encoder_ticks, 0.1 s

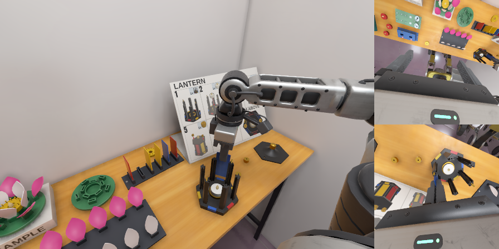R joints 79 87 -80 122 -91 90 5, 330 -372 128, -1 0 -100, -49 87 0, 2. L joints 153 22 -123 74 -36 105 -138, 400 140 469, 0 0 -100, 0 -100 0, 110. Torso joints 370. Base. Camera 109 -56 483, 65 -52 -55, -63 -78 0
2949,3042,1134,3437,1013,3068,2107,2,3785,2296,653,2893,1642,3237,483,110,370,0,0,2048

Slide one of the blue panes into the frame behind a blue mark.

2920,3041,1116,3436,987,3028,2109,0,3785,2296,653,2894,1642,3237,483,110,370,0,0,2048
